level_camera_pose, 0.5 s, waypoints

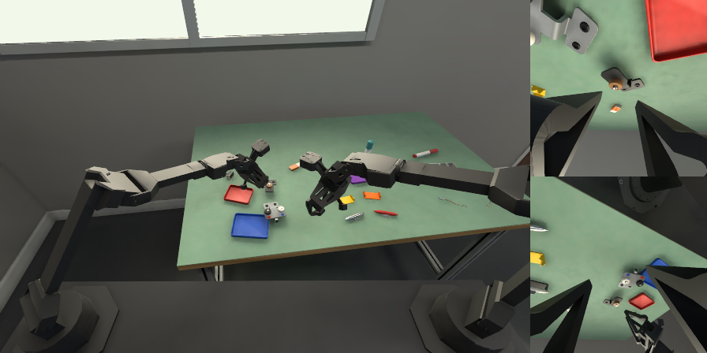R 154 557 471, -23 95 20, -68 -1 -73, 66. L -12 629 659, 45 78 43, -67 -2 74, 41. Camera 712, 0 68 73, 100 0 0
R538639368477595520432499427066 L497657415545578543433498574041

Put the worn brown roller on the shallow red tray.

L502660419546578543433499574041
